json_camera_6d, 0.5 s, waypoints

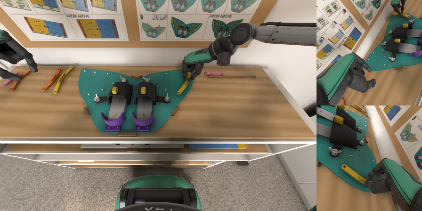R 126 -115 491, -3 57 82, -86 -43 27, 0, tips 15 38 124, 16 54 126, 7 45 63, -10 43 56, -22 42 51. L -350 -87 301, 0 56 83, -53 71 -47, 13, tips 15 -28 124, 15 -67 126, 6 -44 74, -10 -40 66, -22 -39 59. Base. Head 0 43. Camera 382, 0 -57 -82
{"right": {"position": [0.126, -0.115, 0.491], "rotation": [-0.508, 0.697, -0.505, -0.861, -0.432, 0.270], "gripper": 0.000, "thumb": [0.015, 0.038, 0.124], "index": [0.016, 0.054, 0.126], "middle": [0.007, 0.045, 0.063], "ring": [-0.010, 0.043, 0.056], "little": [-0.022, 0.042, 0.051]}, "left": {"position": [-0.350, -0.087, 0.301], "rotation": [0.851, 0.438, -0.291, -0.526, 0.707, -0.473], "gripper": 0.013, "thumb": [0.015, -0.028, 0.124], "index": [0.015, -0.067, 0.126], "middle": [0.006, -0.044, 0.074], "ring": [-0.010, -0.040, 0.066], "little": [-0.022, -0.039, 0.059]}, "base": [0.000, 0.000, 0.000], "head": [0.000, 0.748]}

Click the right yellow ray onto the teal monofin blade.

{"right": {"position": [0.127, -0.108, 0.499], "rotation": [-0.509, 0.696, -0.506, -0.861, -0.427, 0.278], "gripper": 0.000, "thumb": [0.017, 0.051, 0.120], "index": [0.018, 0.043, 0.121], "middle": [0.007, 0.045, 0.063], "ring": [-0.010, 0.043, 0.056], "little": [-0.022, 0.042, 0.051]}, "left": {"position": [-0.350, -0.088, 0.302], "rotation": [0.851, 0.438, -0.291, -0.526, 0.707, -0.473], "gripper": 0.012, "thumb": [0.016, -0.028, 0.125], "index": [0.015, -0.066, 0.126], "middle": [0.006, -0.044, 0.074], "ring": [-0.010, -0.040, 0.065], "little": [-0.021, -0.039, 0.059]}, "base": [0.000, 0.000, 0.000], "head": [0.000, 0.746]}
